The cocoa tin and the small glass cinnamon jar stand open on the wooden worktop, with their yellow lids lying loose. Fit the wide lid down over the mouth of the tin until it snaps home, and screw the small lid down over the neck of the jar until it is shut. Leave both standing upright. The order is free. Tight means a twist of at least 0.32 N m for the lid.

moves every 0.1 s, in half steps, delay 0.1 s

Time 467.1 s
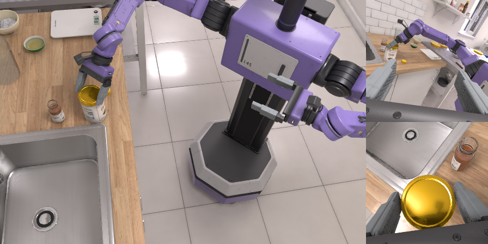C558 R435739424465580451418500558083e479703530 L568688398415507553551481584094e697694378

R500490500
R500482500
R500480500
hold
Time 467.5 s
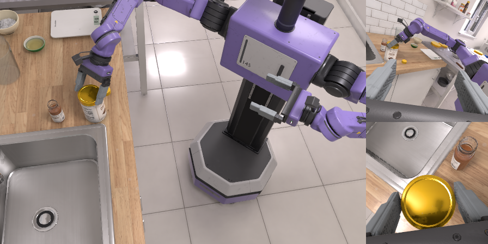C558 R434737424467582453419500558083e479703529 L567688398415507553551481584094e697694378

hold
hold
hold
hold
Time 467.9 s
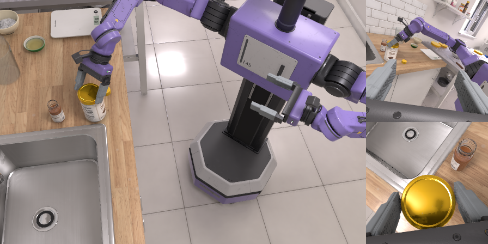C558 R435736424467582453419500558083e479702529 L567688398415507553551481584094e697694378

hold
R503506501
R503516501
R500516500
R500508500500500500511
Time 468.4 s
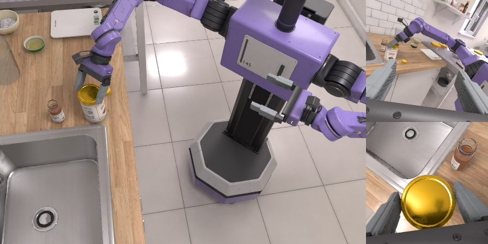C558 R435738424466581453419500558083e479703529 L567688398415507553551481584094e697694378

hold
hold
hold
hold
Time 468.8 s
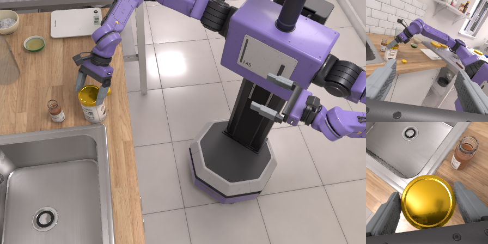C558 R435739424466581453419500558083e479703529 L567688398415507553551481584094e697694378

hold
R501496502
R502476503
R499450510500498500500
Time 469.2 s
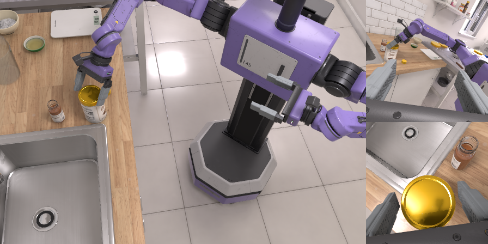C558 R435738424466582453419500558094e479703529 L567688398415507553551481584094e697694378

R481432520498490501500
R459428528497480502500
R432448535497470502500
R413472537494464501500
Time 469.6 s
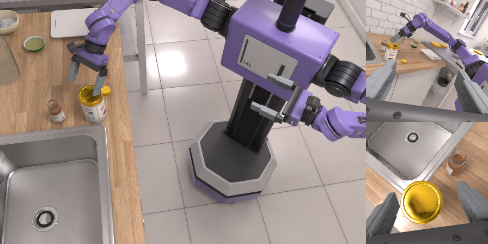C558 R431727427469581449415500552094e480702530 L568688398415507553551481584094e697694378

R402502534494460501500
R400522528493460504476
R415540512495466503500
R434550497496474505500e485494458
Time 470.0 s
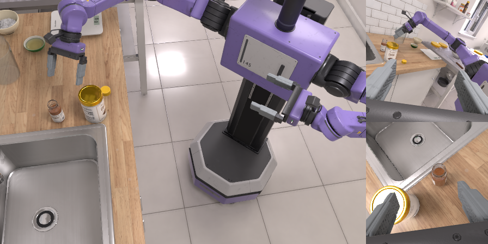C558 R414728433482579441405501530080e479701528 L567688398415507553551481584094e697694378

R459552485498484504500e484502461
R477548481
R491532484
R498516492
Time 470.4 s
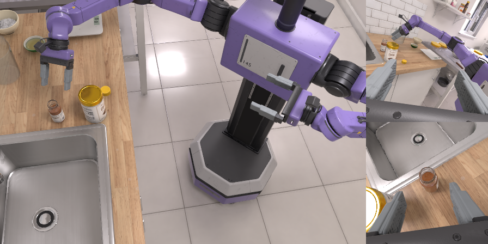C558 R407736430487578438402500521070e476700521 L567688398415507553551481584094e697694378

hold
hold
hold
R497522488
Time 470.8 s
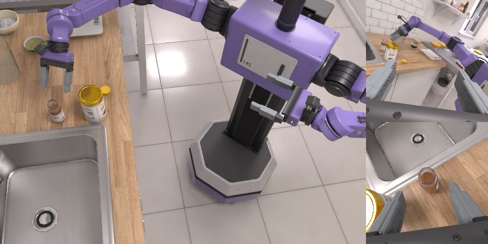C558 R407737430487577438402500521070e476700520 L567688398415507553551481584094e697694378

R492544474
R490564462
R488570456500502500500
R488572456
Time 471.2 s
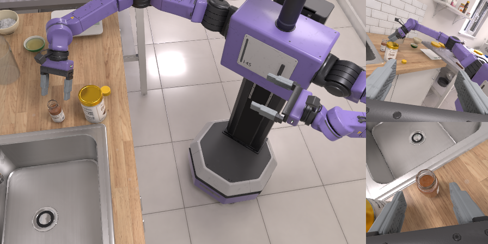C558 R405745425487578438402500521070e475701517 L567688398415507553551481584094e697694378

R489566458
R492556463
R495542471
R497526483
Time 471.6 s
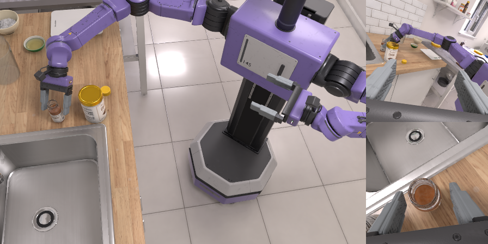C558 R404756418487578438402500522070e473703508 L567688398415507553551481584094e697694378

hold
hold
hold
R500500500500500500460
R500500500500500500460
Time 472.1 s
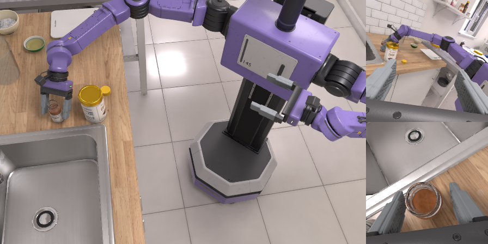C558 R403758417486578438402500522070e473704506 L567688398415507553551481584094e697694378

R500500500500500500460
R500500500500500500490
R500500500500500500490
R500500500500500500490
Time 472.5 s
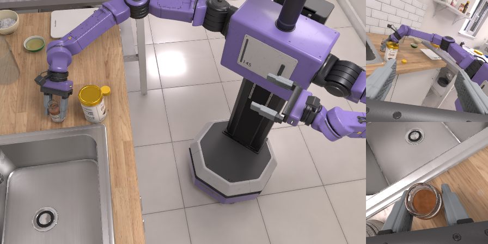C558 R403758417486577438402500522046e473704506 L567688398415507553551481584094e697694378

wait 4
R500478500
R503454498
R511420496500504500500
R521400492500508500500
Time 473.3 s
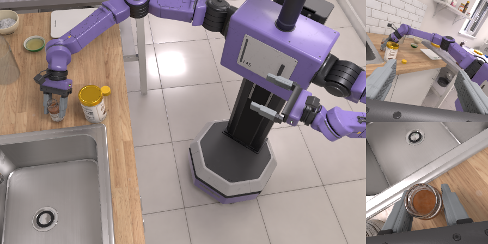C558 R403755417486578438402500522045e473703506 L567688398415507553551481584094e697694378

R531388489500512500500
R539386484500514500500
R549390481500514500500
R562398476500516500500
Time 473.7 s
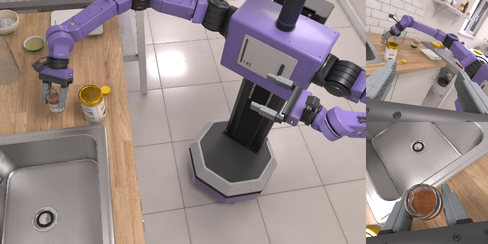C558 R408737415482577439404500528045e474697510 L567688398415507553551481584094e697694378

R580418470500516500500
R595438464500518500500
R606464460502518499500
R609484458500518500500
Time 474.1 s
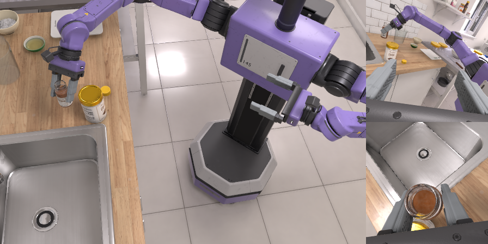C558 R421722410476578441407500538045e476692514 L567688398415507553551481584094e697694378

R612502458500518500500
R610518459500518500500
R604540463499518498500
R591562466499518498500
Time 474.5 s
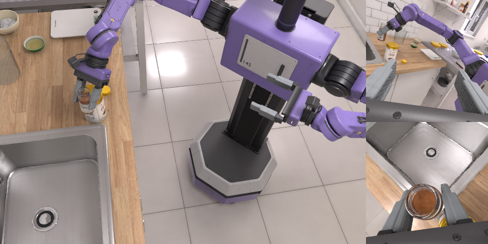C558 R440721403469578445412500548045e476690514 L567688398415507553551481584094e697694378

R575586473499516498500
R558602480502516499500
R545608486500514500500
R537606488500514500500
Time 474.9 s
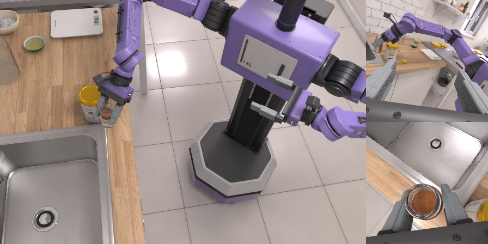C558 R454735398464578448418500557045e476690510 L567688398415507553551481584094e697694378

R529594490499510498500
R522580494499508498500
R512562497
R506546499500502500500
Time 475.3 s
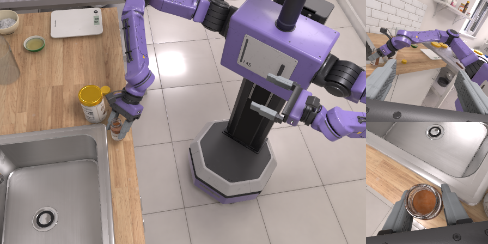C558 R459752396461578451422500563045e474692505 L567688398415507553551481584094e697694378

R503528501
hold
hold
hold
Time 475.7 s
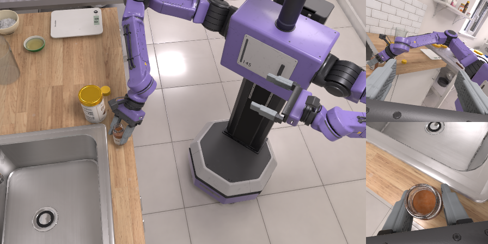C558 R460758395460578451423500563045e474693503 L567688398415507553551481584094e697694378

hold
R500502500500500500525
hold
hold
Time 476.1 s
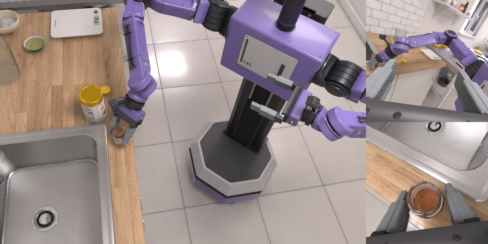C558 R460758396460578451423500563069e474694503 L567688398415507553551481584094e697694378

hold
hold
hold
R501496502
R509476511
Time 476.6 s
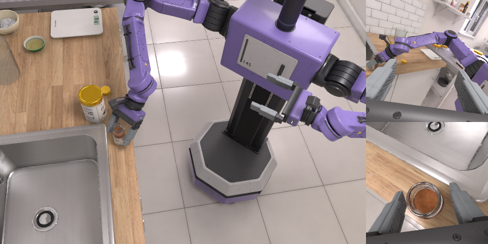C558 R460758395460578451423500563070e474694503 L567688398415507553551481584094e697694378

R518452524
R527426535503494501500
R533414541505486501500
R533412537511476503500
